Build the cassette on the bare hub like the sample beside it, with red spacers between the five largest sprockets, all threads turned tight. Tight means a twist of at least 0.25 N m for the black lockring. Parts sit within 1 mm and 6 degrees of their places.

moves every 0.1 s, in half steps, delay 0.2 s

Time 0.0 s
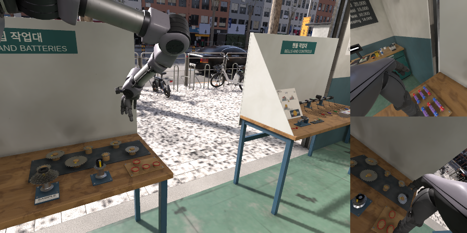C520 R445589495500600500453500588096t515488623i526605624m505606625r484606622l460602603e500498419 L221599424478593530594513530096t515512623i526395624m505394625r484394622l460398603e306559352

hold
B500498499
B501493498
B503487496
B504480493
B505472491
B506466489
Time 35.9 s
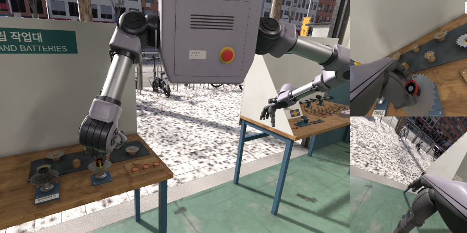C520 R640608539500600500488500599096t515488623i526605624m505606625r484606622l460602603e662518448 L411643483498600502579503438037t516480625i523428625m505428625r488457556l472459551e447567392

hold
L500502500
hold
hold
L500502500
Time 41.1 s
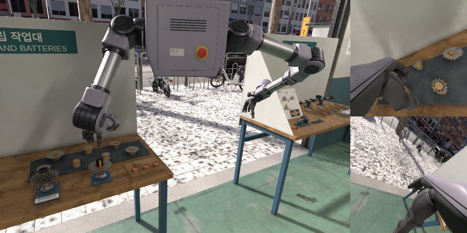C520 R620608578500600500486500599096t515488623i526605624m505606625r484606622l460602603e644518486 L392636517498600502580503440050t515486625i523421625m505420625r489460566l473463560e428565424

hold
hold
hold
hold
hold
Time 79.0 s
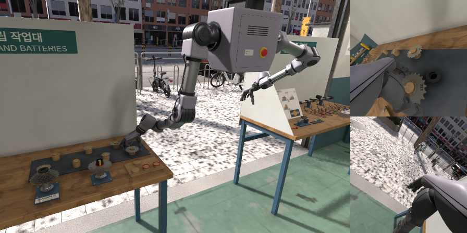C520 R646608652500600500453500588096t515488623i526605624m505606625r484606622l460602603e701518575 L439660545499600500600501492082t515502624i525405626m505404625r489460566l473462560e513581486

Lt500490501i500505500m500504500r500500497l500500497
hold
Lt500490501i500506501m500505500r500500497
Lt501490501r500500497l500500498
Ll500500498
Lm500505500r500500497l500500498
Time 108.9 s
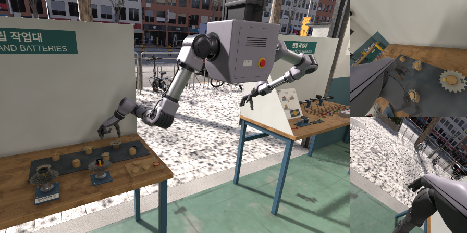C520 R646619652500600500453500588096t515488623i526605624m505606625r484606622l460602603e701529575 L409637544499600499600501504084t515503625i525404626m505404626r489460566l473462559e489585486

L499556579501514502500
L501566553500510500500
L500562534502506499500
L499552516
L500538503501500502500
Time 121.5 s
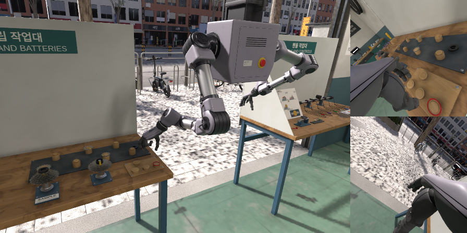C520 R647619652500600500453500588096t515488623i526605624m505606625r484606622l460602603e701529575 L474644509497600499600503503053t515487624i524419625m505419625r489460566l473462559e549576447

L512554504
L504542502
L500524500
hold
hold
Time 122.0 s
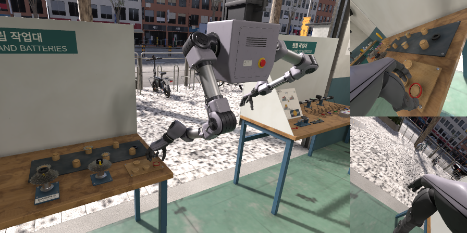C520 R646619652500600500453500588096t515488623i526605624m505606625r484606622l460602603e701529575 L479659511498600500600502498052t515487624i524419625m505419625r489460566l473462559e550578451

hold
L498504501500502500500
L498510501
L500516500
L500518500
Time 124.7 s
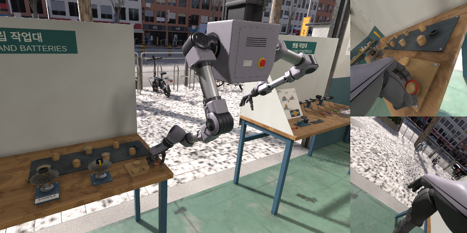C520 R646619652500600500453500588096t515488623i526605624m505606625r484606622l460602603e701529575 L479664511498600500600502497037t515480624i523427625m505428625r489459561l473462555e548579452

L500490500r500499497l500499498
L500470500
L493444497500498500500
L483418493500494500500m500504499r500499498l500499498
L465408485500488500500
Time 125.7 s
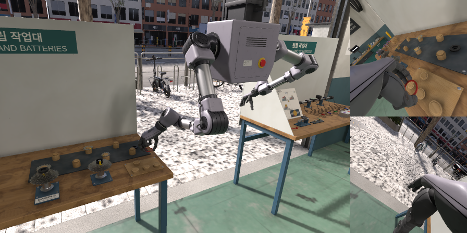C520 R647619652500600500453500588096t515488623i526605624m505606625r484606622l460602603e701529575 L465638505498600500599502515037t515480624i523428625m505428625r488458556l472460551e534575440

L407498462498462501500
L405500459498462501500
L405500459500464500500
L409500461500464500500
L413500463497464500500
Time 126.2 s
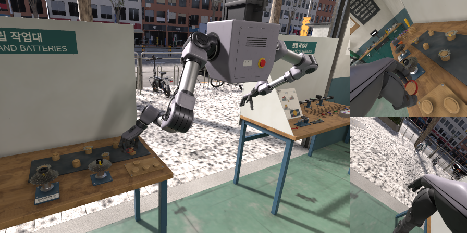C520 R646619652500600500453500588096t515488623i526605624m505606625r484606622l460602603e701529575 L440636495498600500588502547037t515480624i523428625m505428625r488458556l472460551e500568436

L424500468497464500500
L430498471500464500500
L436498472500464500500
L436502472498464501500
L442510477498466501500
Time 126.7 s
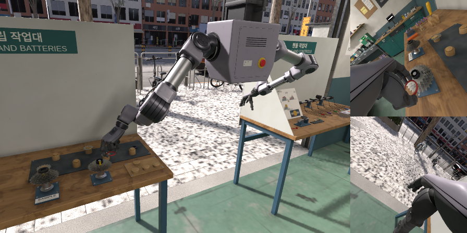C520 R646619652500600500453500588096t515488623i526605624m505606625r484606622l460602603e701529575 L420636486499600499567501574037t515480624i523428625m505428625r488458556l472460551e481560440

L458520483500476500500
L476528490500488500500
L493526497498496501500
hold
hold
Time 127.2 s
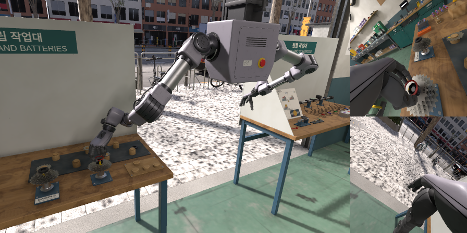C520 R646619652500600500453500588096t515488623i526605624m505606625r484606622l460602603e701529575 L410641482499600498553502585037t515480624i523428625m505428625r488458556l472460551e479566449

L499500498500500500500
hold
L500500500t502491499r500499500l500499500
hold
hold
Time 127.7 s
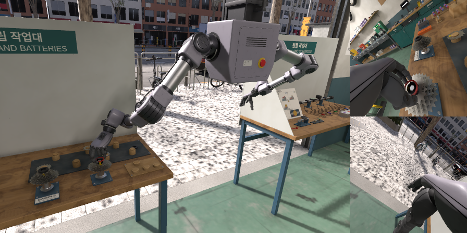C520 R646619652500600500453500588096t515488623i526605624m505606625r484606622l460602603e701529575 L410642482499600498552502585037t515480624i523428625m505428625r488458556l472460551e479566449

hold
hold
L497502500
L497504500
hold
L500502500t500491498i500504500
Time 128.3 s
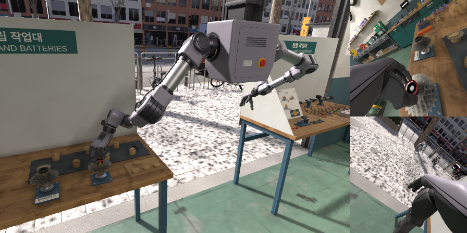C520 R646619652500600500453500588096t515488623i526605624m505606625r484606622l460602603e701529575 L410642482499600498552502585037t516480624i523428625m505428625r488457556l472460551e479567450

hold
L500502500
hold
hold
L499502498
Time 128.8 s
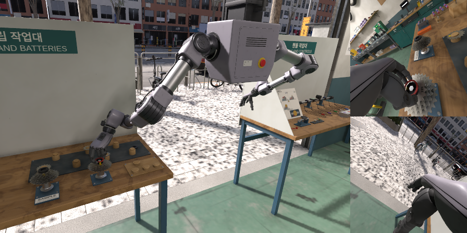C520 R646619652500600500453500588096t515488623i526605624m505606625r484606622l460602603e701529575 L410643482499600498552502585037t516480624i523427626m505428625r488457556l472460551e479567450

hold
L500502500
hold
hold
hold
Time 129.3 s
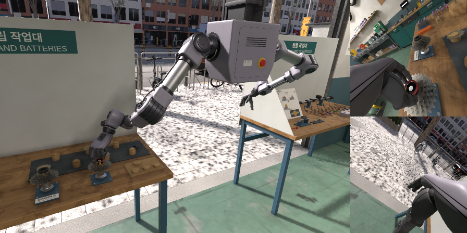C520 R646619652500600500453500588096t515488623i526605624m505606625r484606622l460602603e701529575 L410643482499600498552502585037t516480624i523427626m505428625r488457556l472460551e480567450

L500502500
hold
L500500500
hold
hold
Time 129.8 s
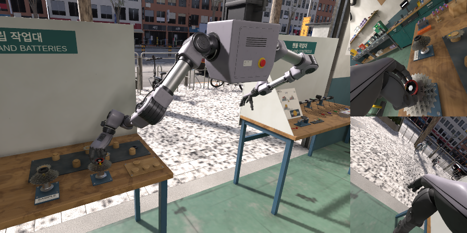C520 R646619652500600500453500588096t515488623i526605624m505606625r484606622l460602603e701529575 L410643482499600498552502585037t515480624i523428626m505428625r488457556l472460551e480568450

hold
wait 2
L500504500t499492499
L500508500
hold
Lt501493499i500503499m500503499
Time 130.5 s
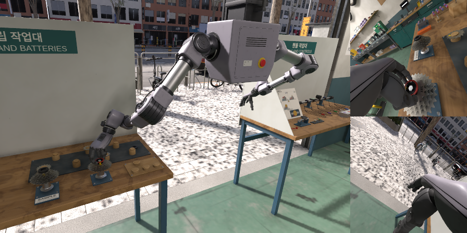C520 R646619652500600500453500588096t515488623i526605624m505606625r484606622l460602603e701529575 L410644482499600498552502585037t515480624i523428626m505428625r488457556l472460551e480568451

L500500500t501498500i500501500m500501500
Lt501500500i500499500m500499500
Lt500501500
Lt500501500i500499500m500499500
Lt500501500i500499500m500499500
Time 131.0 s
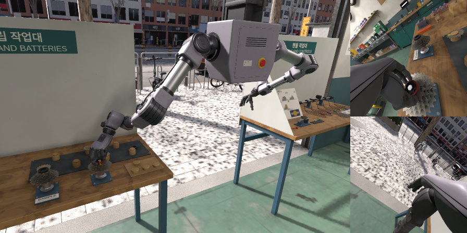C520 R646619652500600500453500588096t515488623i526605624m505606625r484606622l460602603e701529575 L410644482499600498552502585039t515481624i523427626m505427625r488457556l472460551e480568451

Lt500503500i500497500m500497500
Lt500506500i501494500m500494500r500501503l500501502
Lt500507500r500501505l500501504
Lt500504500r500501505l500501504
Lt500501500r500501505l500501505
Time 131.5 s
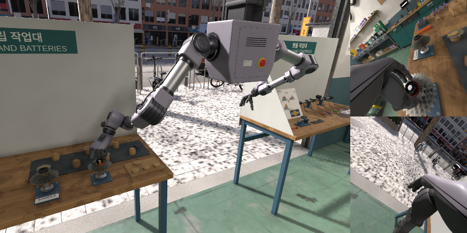C520 R646619652500600500453500588096t515488623i526605624m505606625r484606622l460602603e701529575 L410644482499600498552502585050t515487624i523421626m505421625r488458559l472460553e480568451

Lt500498500r500501504
Lr500502504l500501503
Ll500501502
L500498500
L500486500
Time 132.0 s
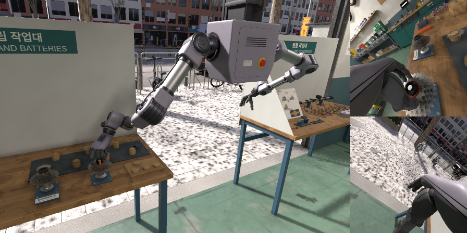C520 R646619652500600500453500588096t515488623i526605624m505606625r484606622l460602603e701529575 L410644482499600498552502585051t515486624i523420626m505420625r489460565l473462559e480568451

L500472500
L499464498
L500464500
L500476500
hold
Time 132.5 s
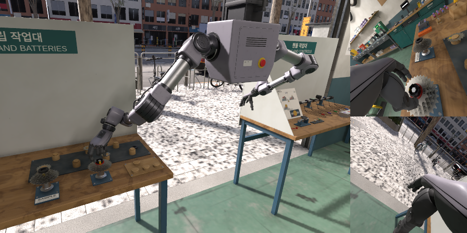C520 R646619652500600500453500588096t515488623i526605624m505606625r484606622l460602603e701529575 L410637482499600498552502585051t515486624i523420626m505420625r489460566l473462559e476562447

hold
hold
hold
B500503499
B499510497
B498522493
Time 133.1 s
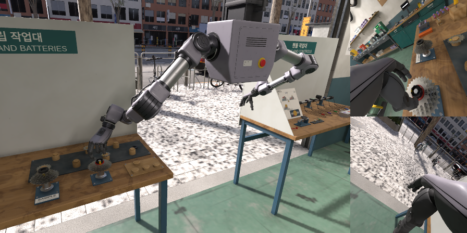C520 R646619652500600500453500588096t515488623i526605624m505606625r484606622l460602603e700529574 L410636482499600498553502585051t515486624i523420626m505420625r489460566l473462559e475561446

B497534489
B497544486
B496553483
B496559482
B495564480
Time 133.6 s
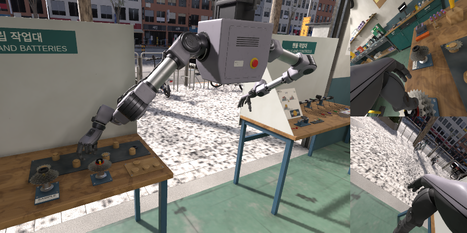C520 R636619639500600500456500590096t515488623i526605624m505606625r484606622l460602603e687529559 L393636479499600498556502583051t515486624i523420626m505420625r489460566l473462559e456561440

B495566479
B496567479
B496565480
B496559481
B496554482
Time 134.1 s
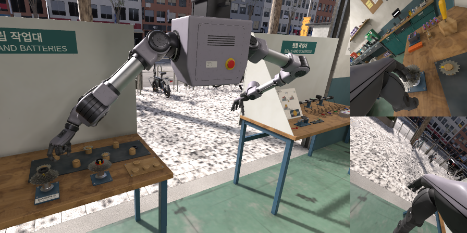C520 R615619616500600500463500593096t515488623i526605624m505606625r484606622l460602603e661529533 L360636475499600498562502578051t515486624i523420626m505420625r489460566l473462559e422561432

B496547485
B497537489
B498524492
B499512496
hold
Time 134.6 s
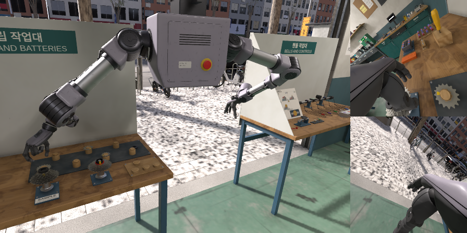C520 R601619601500600500468500595096t515488623i526605624m505606625r484606622l460602603e642529516 L340636474499600498566502575051t515486624i523420626m505420625r489460566l473462559e398561427

hold
hold
hold
hold
hold
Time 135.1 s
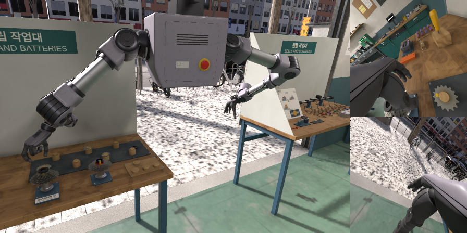C520 R601619601500600500468500595096t515488623i526605624m505606625r484606622l460602603e642529516 L340636474499600498566502575051t515486624i523420626m505420625r489460566l473462559e398561427

hold
L499500506500514500500t500503500i500497500m500497500
L495500511500530500500t500507500i501493500m500493500
L496500512500536500500t500510500i501490500m500490500
L495500513500538500500t500510500i501490500m500490500
L494500516500536500500
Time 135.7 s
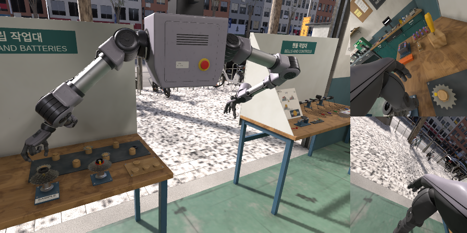C520 R601619601500600500468500595096t515488623i526605624m505606625r484606622l460602603e642529516 L339636476499600498576502565059t515490624i524416626m505416626r489460566l473462559e398559425

L494500519502538499500
L494500519502538499500
L493500517502536499500
L492504520501538502500
L492510523501536502500
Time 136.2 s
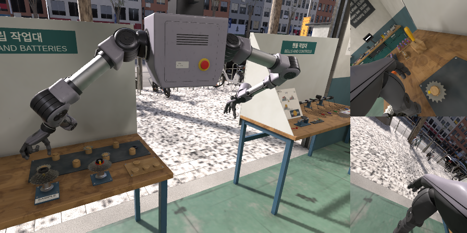C520 R601619601500600500468500595096t515488623i526605624m505606625r484606622l460602603e642529516 L337636480499600499594501535076t515499624i525408626m505408625r489460566l473462559e396555422

L491532526502534499500
L489552530502530499500
L492564527501522502500
L495566521501512502500
L496558512500506500500
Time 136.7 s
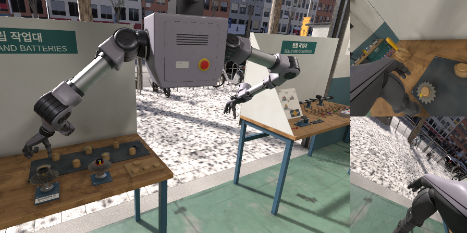C520 R601619601500600500468500595096t515488623i526605624m505606625r484606622l460602603e642529516 L335644487499600500600501505076t515499624i525408626m505408625r489460566l473462559e403565426

L499544506
L501522502
hold
hold
hold
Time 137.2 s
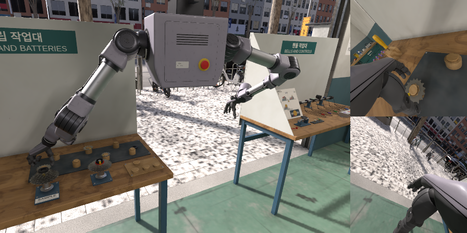C520 R601619601500600500468500595096t515488623i526605624m505606625r484606622l460602603e642529516 L334656489499600500600501501076t515499624i525408626m505408625r489460566l473462559e408573432

hold
L500504500
L498510501
L500516500
L500518500
L500516500
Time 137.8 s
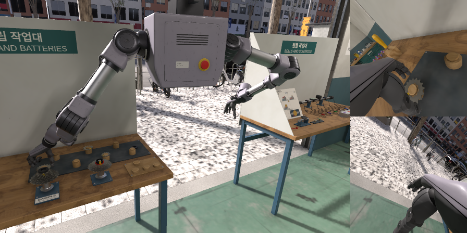C520 R601619601500600500468500595096t515488623i526605624m505606625r484606622l460602603e642529516 L334657489499600500600501501076t515499624i525408626m505408625r489460566l473462559e409574434

L500514500
hold
L500504500
hold
hold
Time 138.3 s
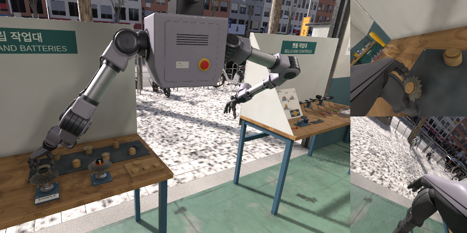C520 R601619601500600500468500595096t515488623i526605624m505606625r484606622l460602603e642529516 L334660489499600500600501501076t515499624i525408626m505408625r489460566l473462559e410576436

hold
Lt500498500i500501500m500502500
Lt500494500i500504500m500505500
Li499508500
Lt500495500i500504500m500505500
Lt500495500i500504500m500505500
Li500504500m500505500
Lt501496500i500502500m500502500
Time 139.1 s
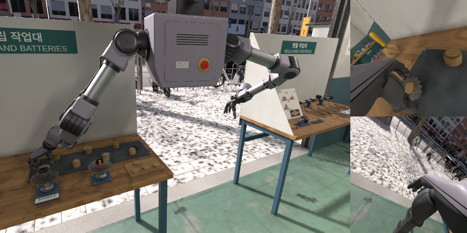C520 R601619601500600500468500595096t515488623i526605624m505606625r484606622l460602603e642529516 L334660489499600500600501501064t515493624i524414626m505413626r489460566l473462559e410576436

Lt501492500i500503500m500503499r500500498l500500498
Lt501490500m500503499r500500497
Lt500489500i500505500m500505499l500500497
Lr500500497
Lr500500497l500500498
Ll500500498
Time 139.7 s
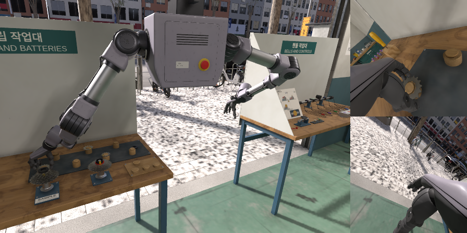C520 R601619601500600500468500595096t515488623i526605624m505606625r484606622l460602603e642529516 L334660489499600500600501501060t515490625i524415626m505415625r489460562l473462556e410576436

L500496500r500500497l500500498
L499480498
L502458499r500499497l500499498
L515432497500498500500
L532416497500496500500
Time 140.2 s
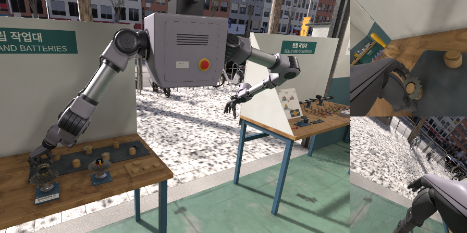C520 R601619601500600500468500595096t515488623i526605624m505606625r484606622l460602603e642529516 L334656489499600500600501501060t514490625i524415626m505415625r489460558l473462554e409573433

L553420495500494500500r500499499l500499498
L573428495500494500500
L590454493500492497500
L599478491500490497500r500498499l500499499
L606494491499488498500
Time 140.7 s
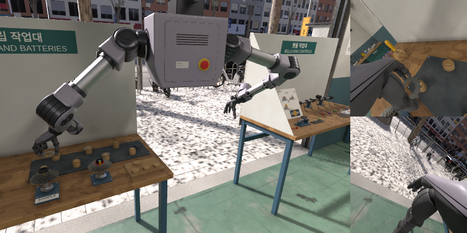C520 R601619601500600500468500595096t515488623i526605624m505606625r484606622l460602603e642529516 L350637488498600500600502506060t514490625i524415626m505415625r488458556l472461551e403559417

L609500492499488498500
L605500492500488500500
L602500492500488500500
L607502493499488498500
L605502492499488498500
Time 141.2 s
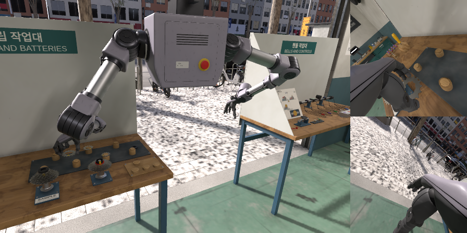C520 R601619601500600500468500595096t515488623i526605624m505606625r484606622l460602603e642529516 L378636485498600500598502517060t514490625i524415626m505415625r488457555l472460550e429571413

L603500493500486500500
L602502492500486500500
L589510494500488500500
L570518495500490500500
L541526496
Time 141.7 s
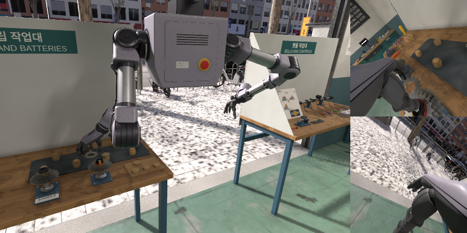C520 R601619601500600500468500595096t515488623i526605624m505606625r484606622l460602603e642529516 L405637483498600499596502529060t514490625i524415626m505415625r488457555l472460550e467579418

L518530497500498497500
L502520499
hold
hold
hold
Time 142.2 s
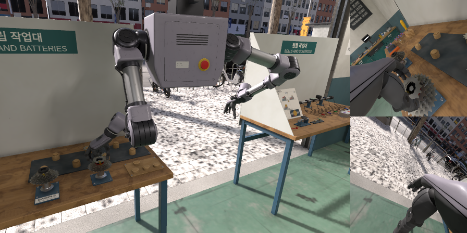C520 R601619601500600500468500595096t515488623i526605624m505606625r484606622l460602603e642529516 L410642483499600499595501531060t514490625i524415626m505415625r488457555l472460550e474578421

hold
hold
L497504500500498500500
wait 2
L500502500
hold
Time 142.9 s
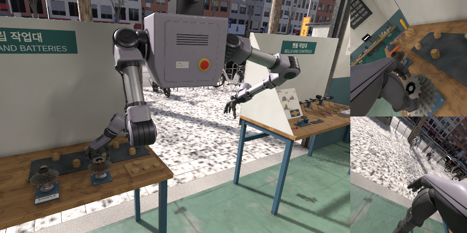C520 R601619601500600500468500595096t515488623i526605624m505606625r484606622l460602603e642529516 L410642483499600499595501532060t514490625i524415626m505415625r488457555l472460550e474579421

hold
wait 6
L503498500
L503496500
L502496499504498502500
L499498498508498504500
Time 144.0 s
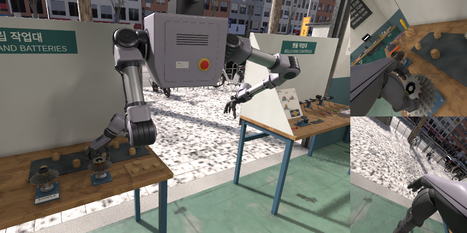C520 R601619601500600500468500595096t515488623i526605624m505606625r484606622l460602603e642529516 L410642483499600499595501532060t514490625i524415626m505415625r488457555l472460550e474579421

hold
L500500500
hold
hold
hold
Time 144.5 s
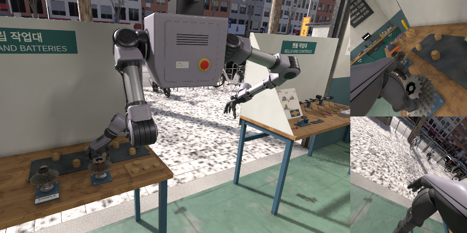C520 R601619601500600500468500595096t515488623i526605624m505606625r484606622l460602603e642529516 L410642483497600503594502533060t514490625i524415626m505415625r488457555l472460550e475578420

L500502500
L500504500
hold
Lt502491500
L500500500
L500502500
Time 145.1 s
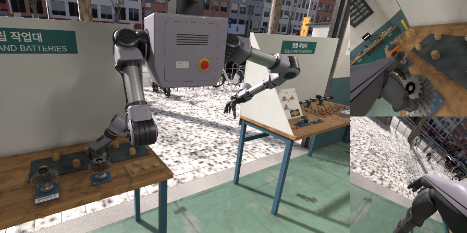C520 R601619601500600500468500595096t515488623i526605624m505606625r484606622l460602603e642529516 L410643483497600503594502533060t514490625i524415626m505415625r488457555l472460550e475578420

hold
hold
hold
Lt500491499m500505500
L500502500
hold
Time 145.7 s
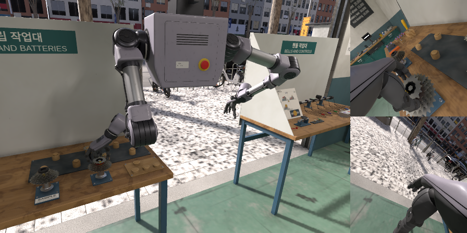C520 R601619601500600500468500595096t515488623i526605624m505606625r484606622l460602603e642529516 L410643483497600503594502533060t515491625i524415626m505415625r488457555l472460550e474578420

hold
hold
hold
L500502500
hold
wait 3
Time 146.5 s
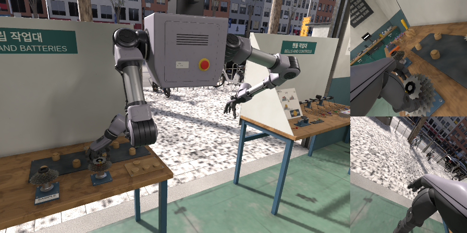C520 R601619601500600500468500595096t515488623i526605624m505606625r484606622l460602603e642529516 L410643483497600503594502533060t515491624i524416626m505415626r488457555l472460550e474578420

hold
L500502500
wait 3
L500502500
Lt499491500
L500502500
Lt500493500i500503500m500504500
Lt501497500i500501500m500501500
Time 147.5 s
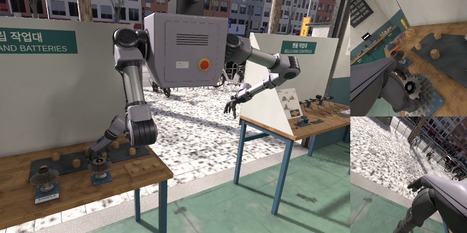C520 R601619601500600500468500595096t515488623i526605624m505606625r484606622l460602603e642529516 L410644483497600503594502533060t514491624i524416626m505415626r488457555l472460550e474578420

Lt501500500i500499500m500499500
Lt501501500
Li500499500m500499500
Lt500501500i500499500m500499500
Lt500503500i500497500m500497500
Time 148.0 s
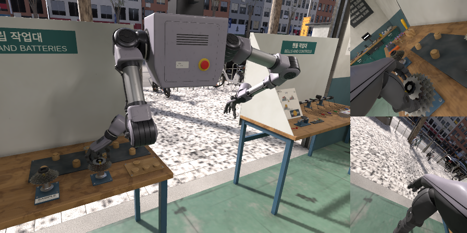C520 R601619601500600500468500595096t515488623i526605624m505606625r484606622l460602603e642529516 L410644483497600503594502533063t515492624i524414626m505413626r488457555l472460550e474578420

Lt500506500i501495500m500495500r500501503l500501503
Lr500501505l501502505
Lt500503500r500501505l501503506
Lr500501505l500501505
Lr500501505l500500504
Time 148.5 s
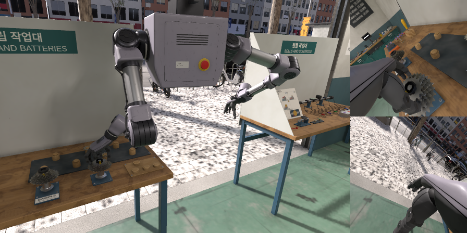C520 R601619601500600500468500595096t515488623i526605624m505606625r484606622l460602603e642529516 L410644483497600503594502533073t515497625i524409626m505409626r488458559l473461554e474578420

Lr500501504
Lr500501503l500500502
Lr500501502
hold
hold
